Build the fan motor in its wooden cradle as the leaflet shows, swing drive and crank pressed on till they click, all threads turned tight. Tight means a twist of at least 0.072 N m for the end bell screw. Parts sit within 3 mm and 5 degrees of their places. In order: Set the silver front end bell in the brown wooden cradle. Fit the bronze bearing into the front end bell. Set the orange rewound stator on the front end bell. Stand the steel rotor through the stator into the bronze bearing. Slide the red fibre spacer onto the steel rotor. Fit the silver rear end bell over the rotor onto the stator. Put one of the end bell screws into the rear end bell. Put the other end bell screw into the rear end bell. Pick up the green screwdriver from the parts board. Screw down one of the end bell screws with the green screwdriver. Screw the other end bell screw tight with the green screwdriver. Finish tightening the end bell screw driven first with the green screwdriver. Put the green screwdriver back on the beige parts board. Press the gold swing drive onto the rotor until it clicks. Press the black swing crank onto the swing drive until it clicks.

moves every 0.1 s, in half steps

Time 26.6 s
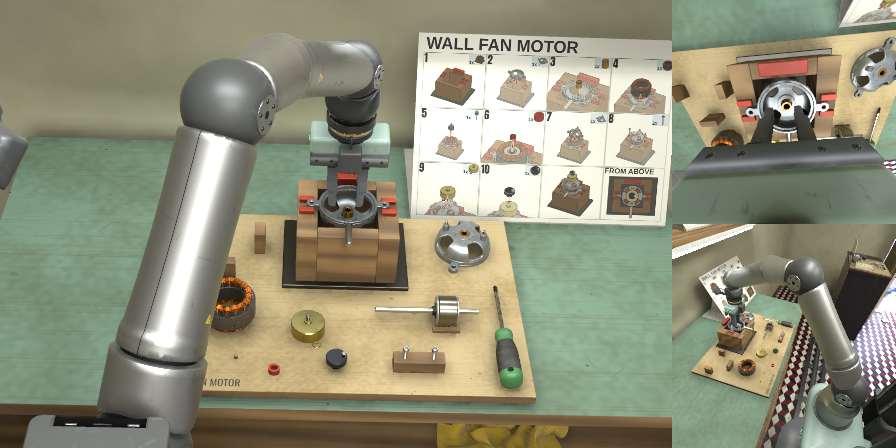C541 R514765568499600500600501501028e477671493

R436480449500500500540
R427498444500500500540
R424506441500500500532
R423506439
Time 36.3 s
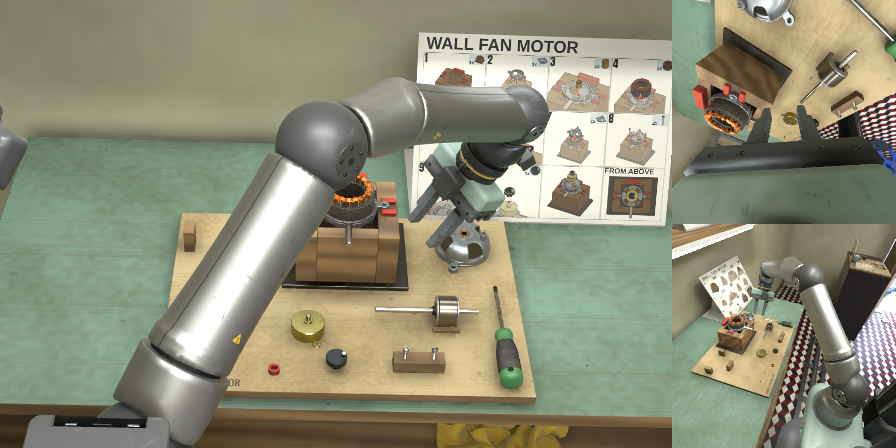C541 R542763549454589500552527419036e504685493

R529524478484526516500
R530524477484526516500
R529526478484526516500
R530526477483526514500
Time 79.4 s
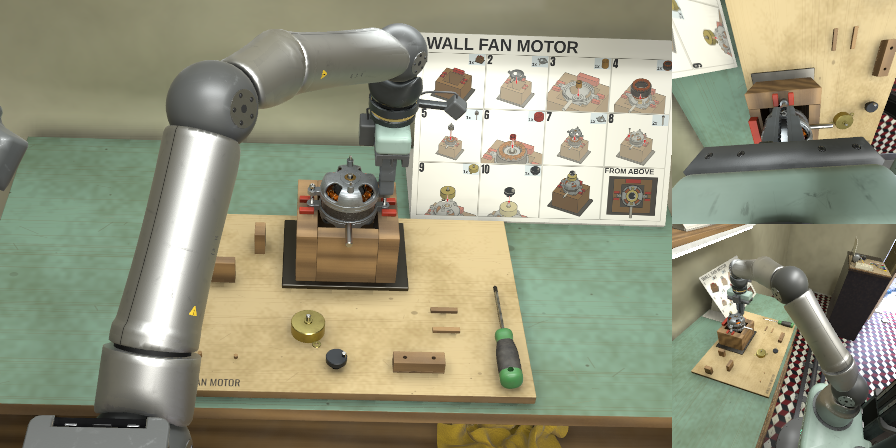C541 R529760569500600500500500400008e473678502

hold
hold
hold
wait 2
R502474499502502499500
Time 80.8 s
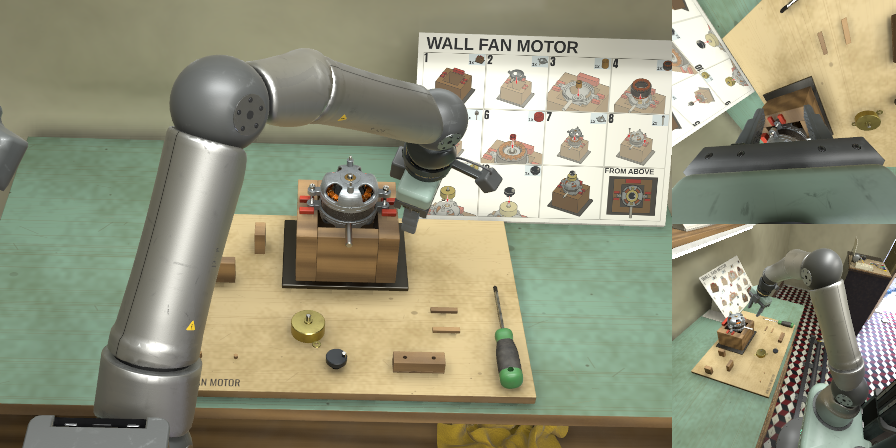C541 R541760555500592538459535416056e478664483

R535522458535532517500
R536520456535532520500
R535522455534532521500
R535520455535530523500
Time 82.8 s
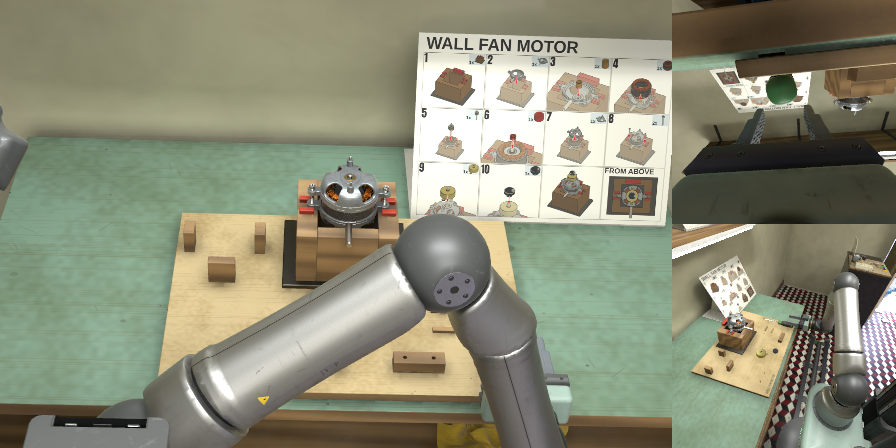C541 R572780513500508600400499500056e534693458

hold
R500504500
R497524503
R497544505
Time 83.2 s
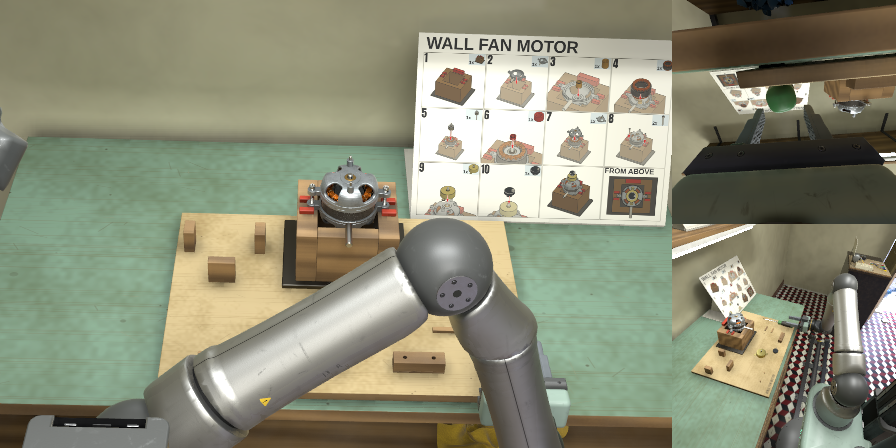C541 R572784514500508600400500500056e535695459

R500544506e519536513
R500532506e513528512
R500520506
hold
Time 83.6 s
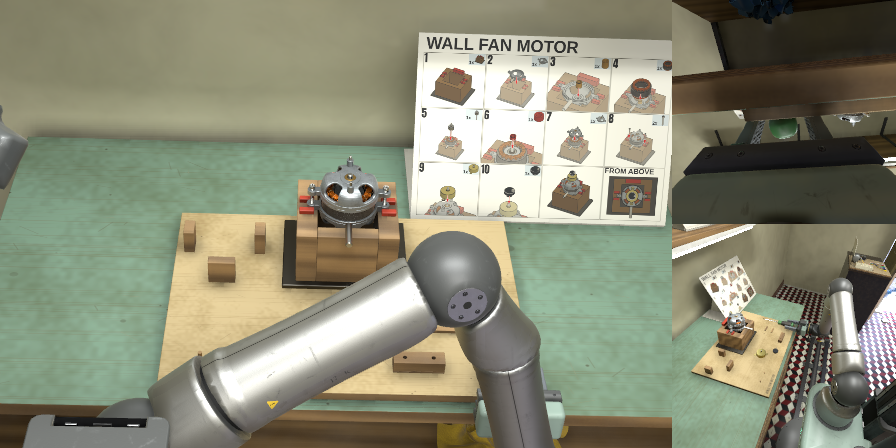C541 R572790515500508600400500500056e538701461

R500502500
R500500500500502500460
R500500500500502500460
R500500500500500500460
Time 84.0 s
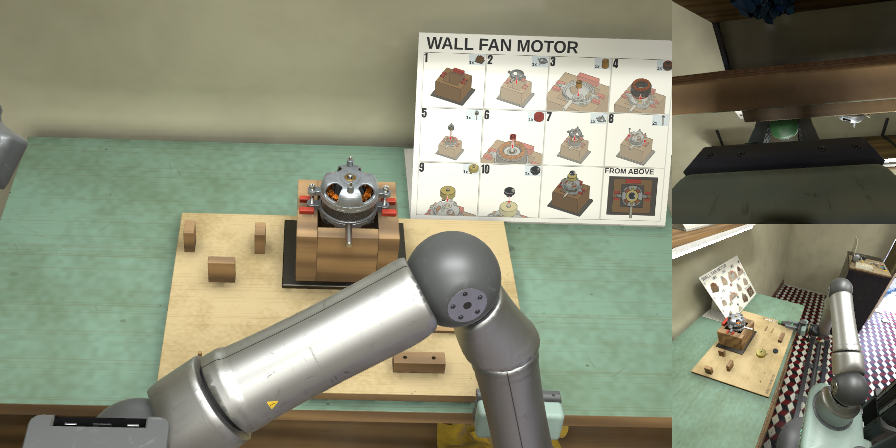C541 R572790515501508600400500501033e538701461

R500500500500500500490
R500500500500500500490
R500500500500500500490
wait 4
R500474500500500497500
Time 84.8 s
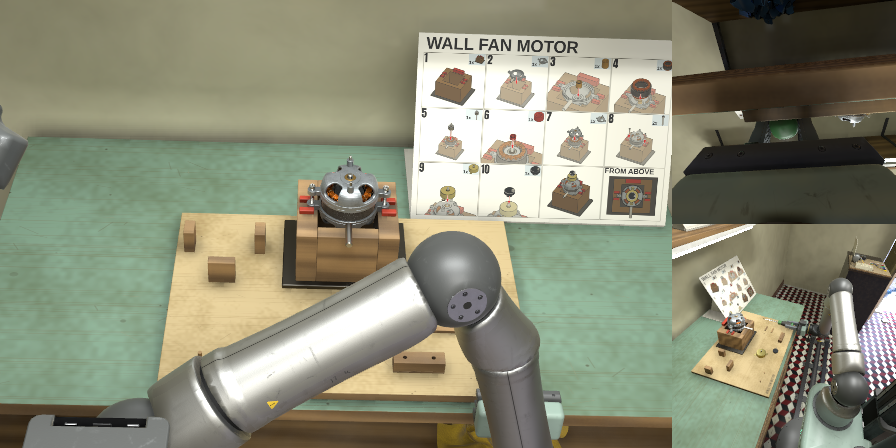C541 R572789515501508600400500501032e538701461

R498450504497498490500
R486440517488494461500
R477444532479490431500
R473446539475484417500
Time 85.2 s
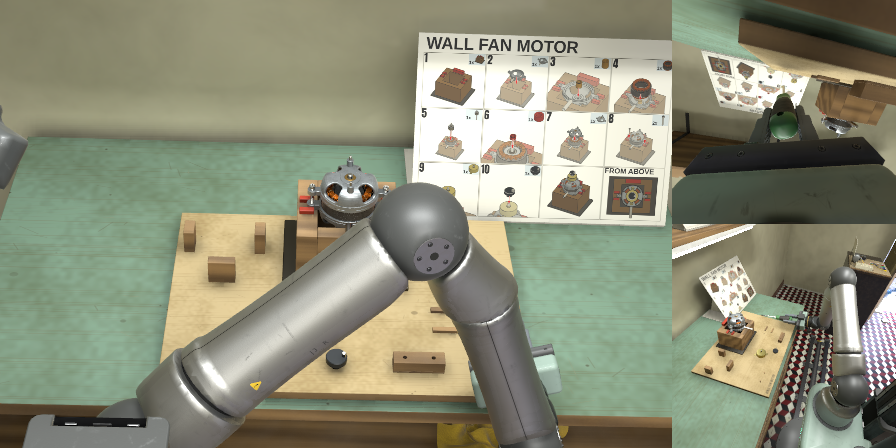C541 R569777520500519598407536493032e528688463

R471452540472478414500
R470454539472474414500
R470454539472470414500
R471454537473464415500
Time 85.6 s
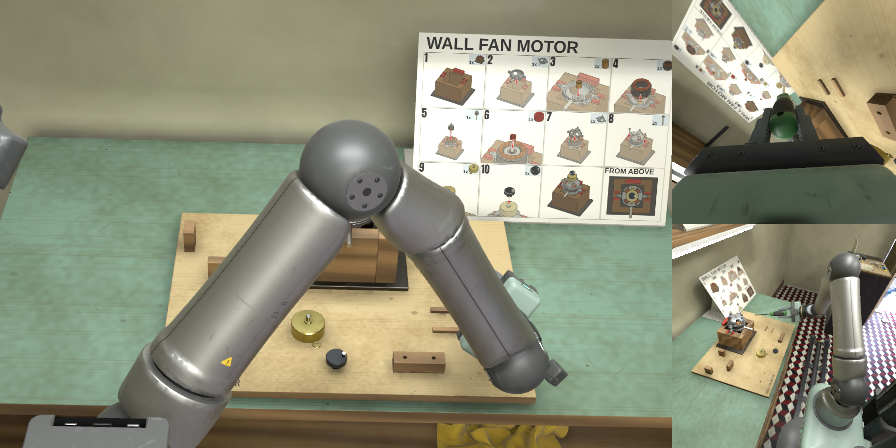C541 R562766528500541591453581464032e510672468

R470454539473460418500
R471454537473456421500
R471452537473452424500
R471452537472448427500
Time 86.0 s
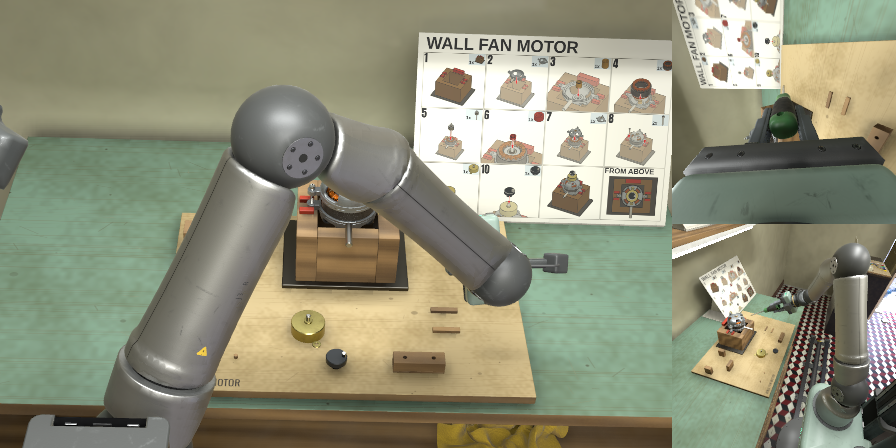C541 R556757536500557582512581443032e493662467

R471452537472444429500
R471452537472438432500
R470452536472436435500
R470454536473432439500
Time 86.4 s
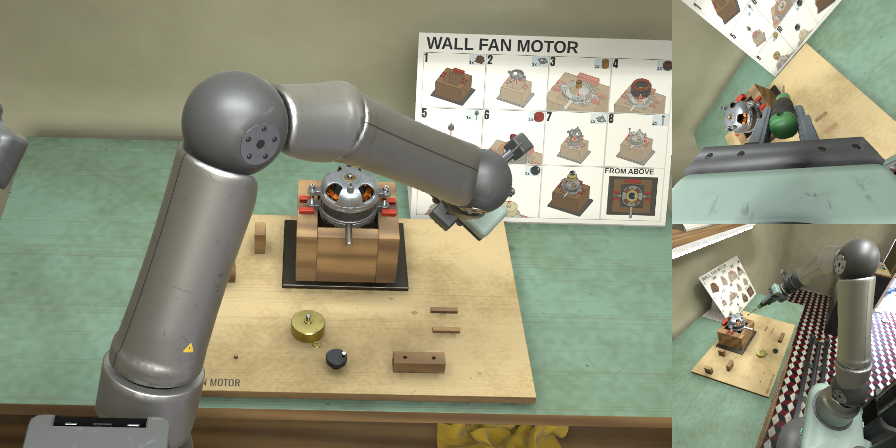C541 R549745545500576565580539454032e482657466

R471452534474430444500
R473452536473426449500
R470452536473422452500
R471454534473420455500
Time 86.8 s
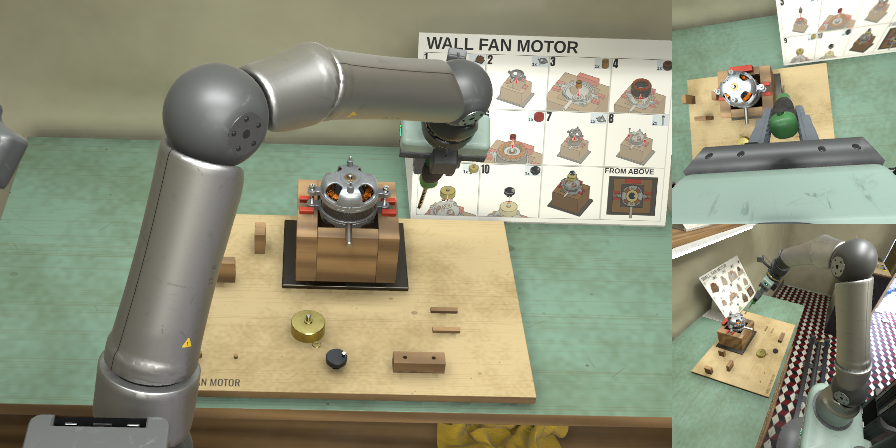C541 R543736552499587549600502498032e477657468

R470452533472420461500
R471450534473418465500
R471450534473414471500e499520543
R470452533474414475500
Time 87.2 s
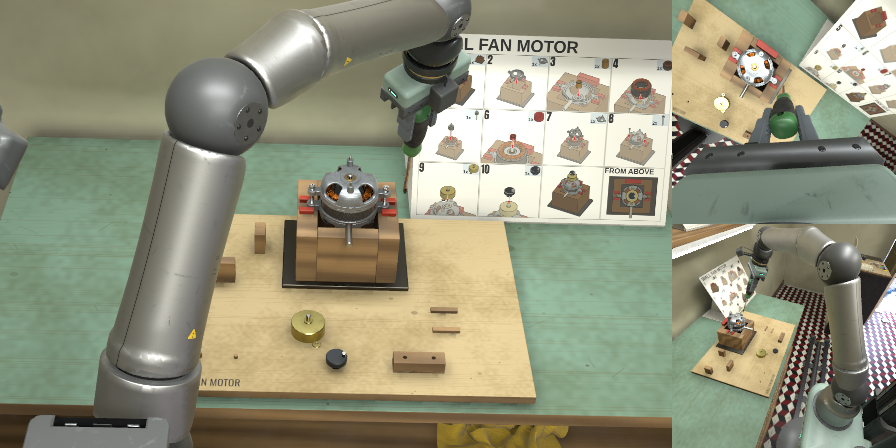C541 R536723560499597526572483567032e477660475

R471456534475416479500
R476464528477428485500
R481476524482440491500
R486488517486454496500
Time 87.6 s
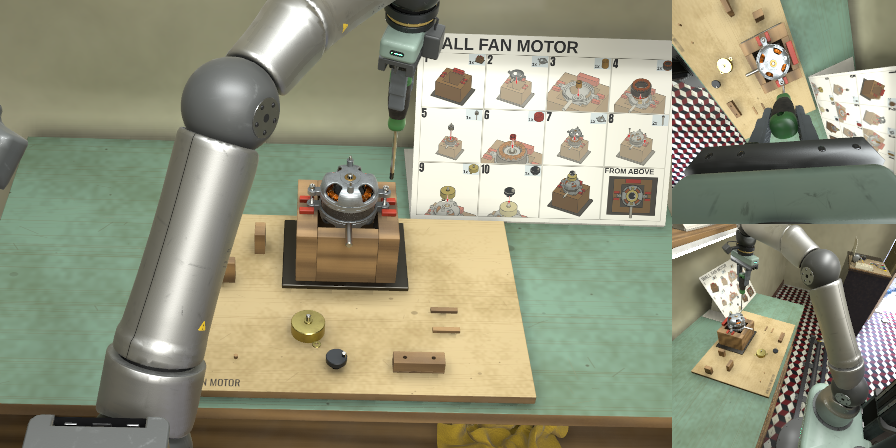C541 R531716566500600510527491596032e480666485

R491498511490466498500
R494506508493480498500
R497508505497490500500
R497506503500496500500
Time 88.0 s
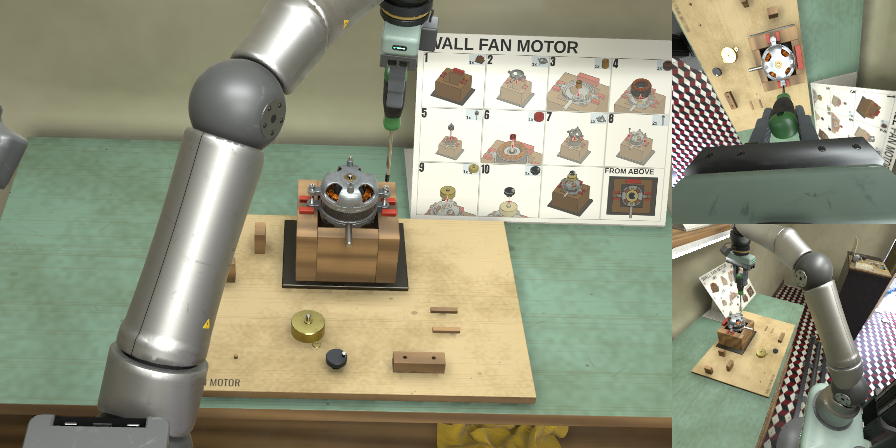C541 R530718568499600505513495599032e481669489

hold
hold
hold
R502506499
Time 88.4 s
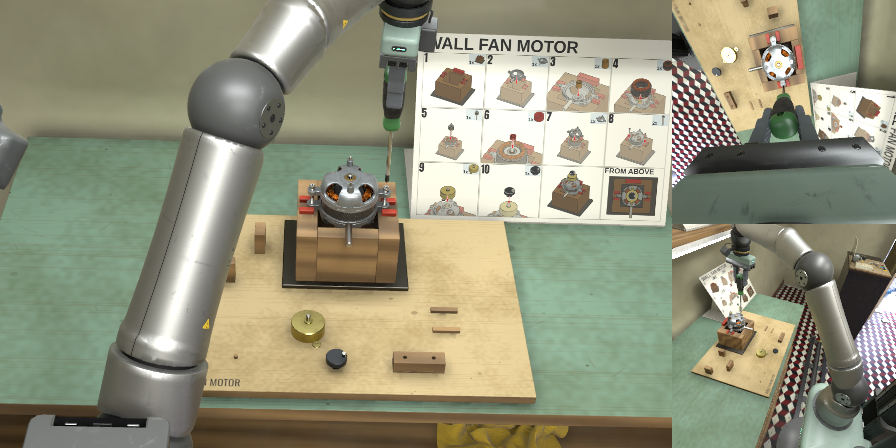C541 R529718567500600505513495599032e481669489

R500510500
R500514500
R500514500
R500510500500506500500
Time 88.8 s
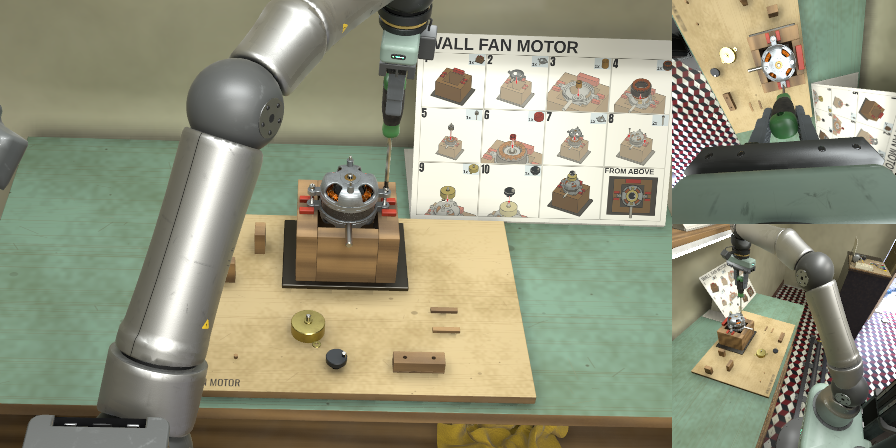C541 R529721567499600505514495599032e481668488

R500506500500510500500
R500506500500508500500
hold
hold
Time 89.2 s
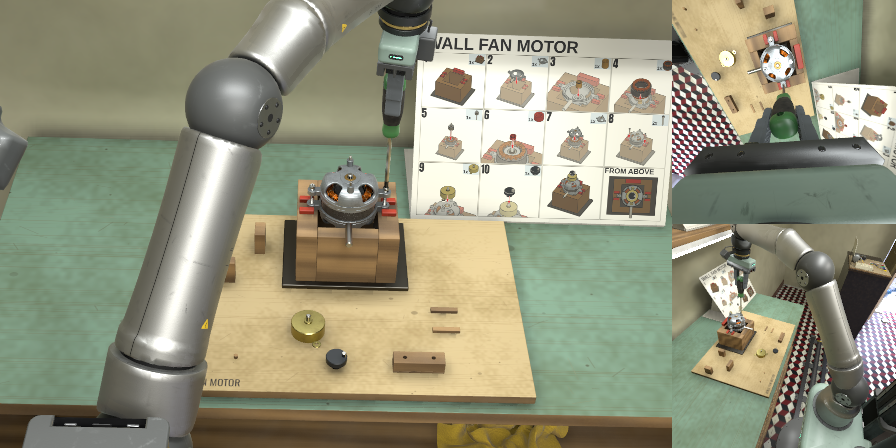C541 R529721567500600506519494598032e480668488

R501508502498546501500
R501508502498592504500
R501508502498608507500
R501508502500610506500
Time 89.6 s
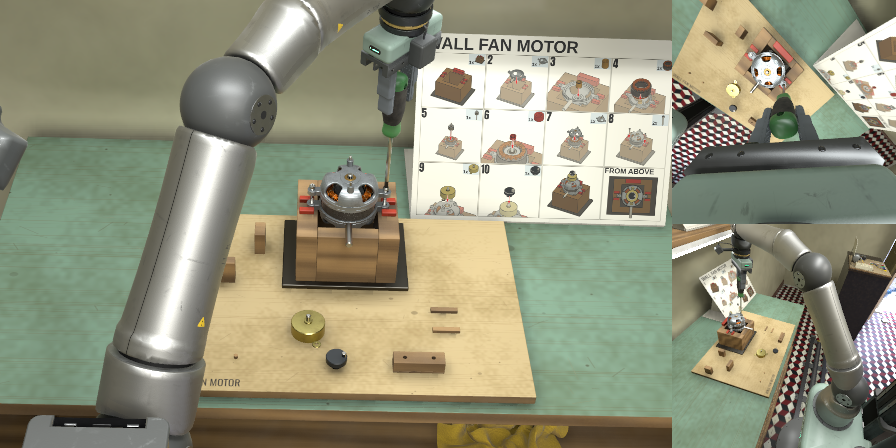C541 R530721567499600506575497567032e479669490

R501508502498610504500
R501508502498610504500
R503508500500612506500e482508515
R502508499500612506500
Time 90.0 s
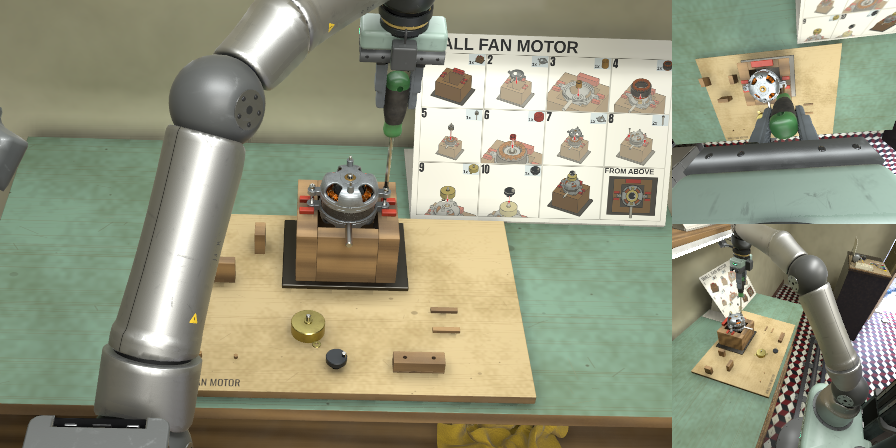C541 R530721567499600506599501489032e476670492

R500508500498610504500
R500508500497610505500
R501508502498610507500
R500508500500610506500
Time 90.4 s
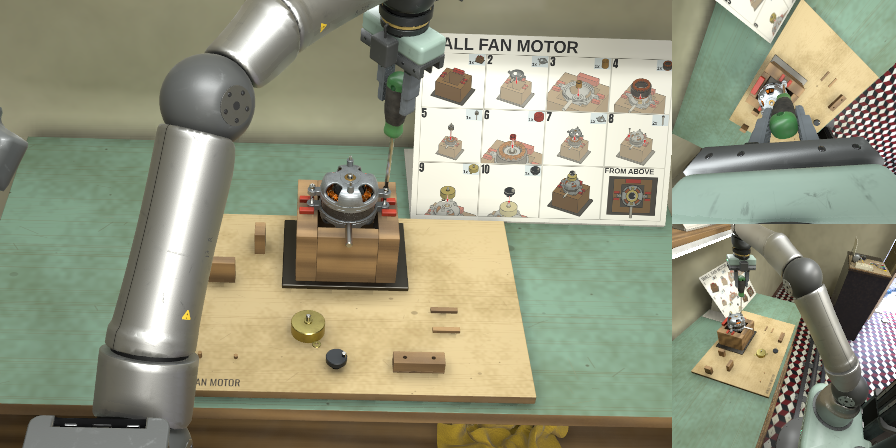C541 R530721567499600506559505419032e473671495

R500508500498610504500
R500508500498612504500
R500508500500612506500e481510518
R500508500500610506500e480512520
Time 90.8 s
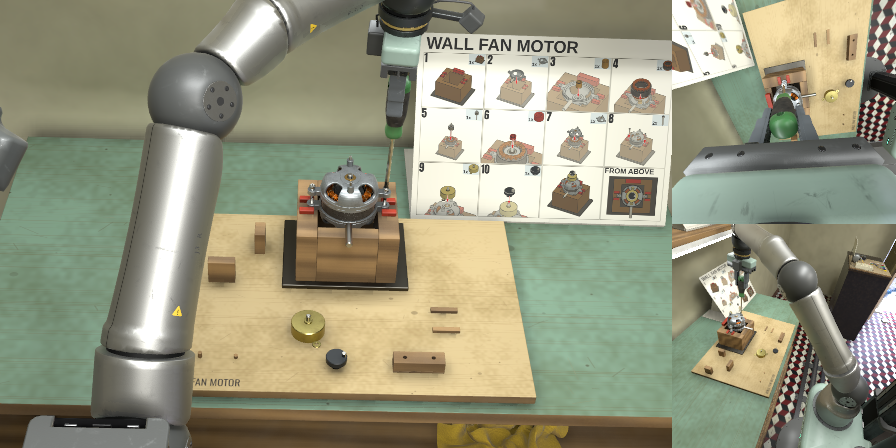C541 R530721567499600506478506403032e469672497

R498508501497610505500
R498506501498602504500
R500498500500556503500
R501490502500502500500
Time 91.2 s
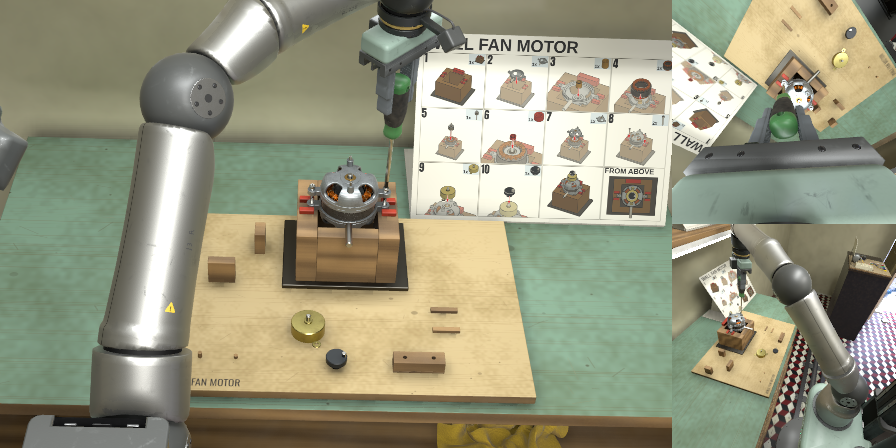C541 R530720567500600505431504428032e467674500

R501490502500448497500
R500494500499408496500
R502498499500394494500
R500500500500392494500
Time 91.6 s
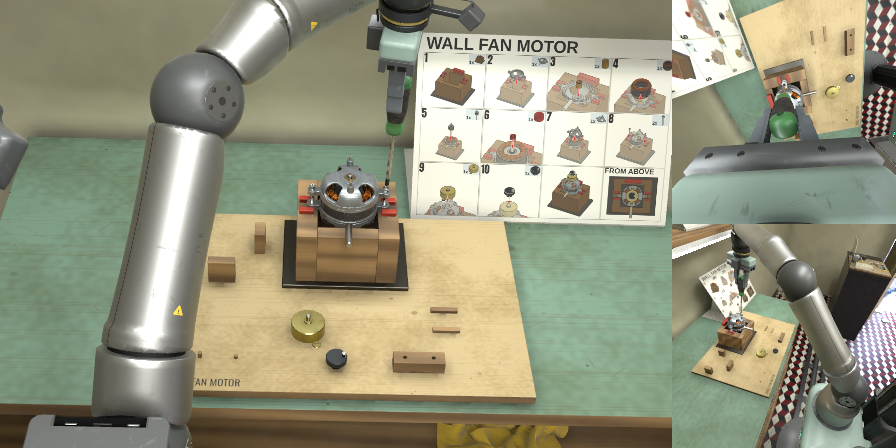C541 R530719567500600505492505400032e470673497

R500500500500390494500
R501500502500390494500e510496494
R500498500500390494500
R500500500500390494500
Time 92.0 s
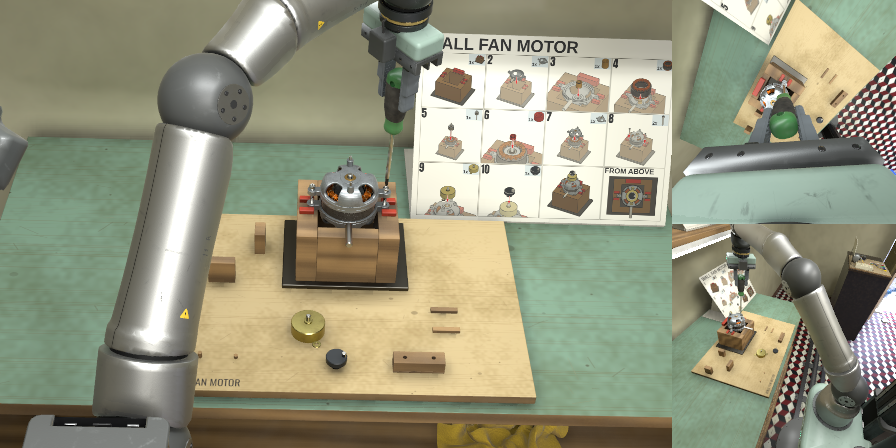C541 R530719567500600505561504421032e472671495

R500500500500392494500
R501500502500390494500
R500500500500390494500
R500500500500390494500
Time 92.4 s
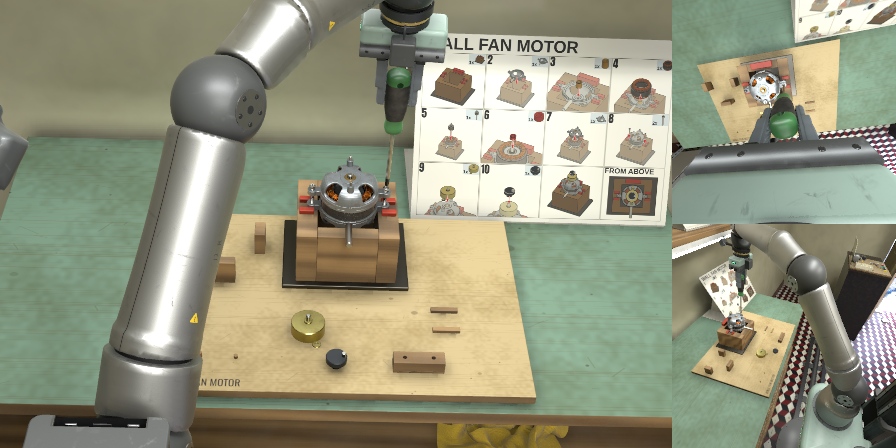C541 R530719567499600505600501493032e476670492

R498498501500390494500
R498500501500392494500
R500500500500392494500
R500500500500390494500
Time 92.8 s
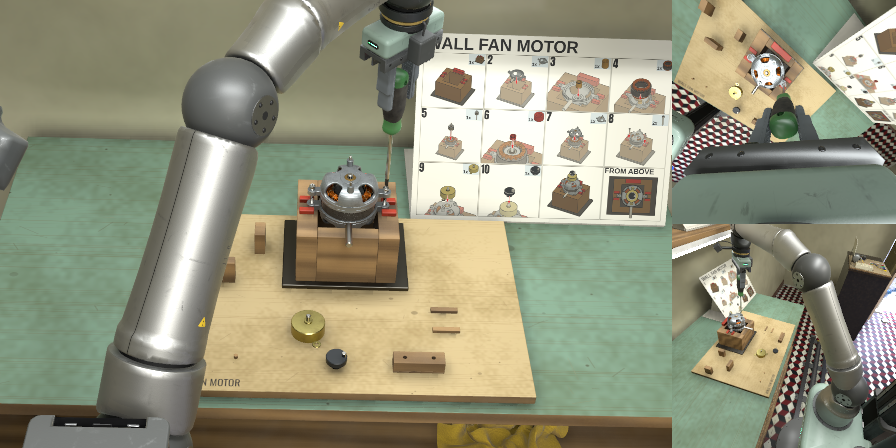C541 R530719567499600505564497577032e479669490

R498500501500390494500e505496493
R497498500502390493500
R499498498502390493500
R502500499500390494500
